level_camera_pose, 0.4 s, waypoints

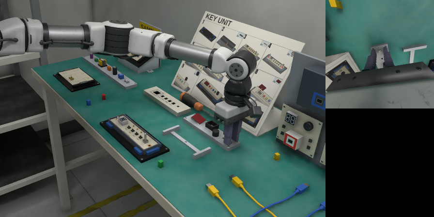R 206 575 852, 1 100 1, -81 1 -59, 21. Base. Camera 602, 1 49 87, 100 -2 0
R551644463501600501419501441021 B500500500

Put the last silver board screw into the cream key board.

R551644463501600501419501441000
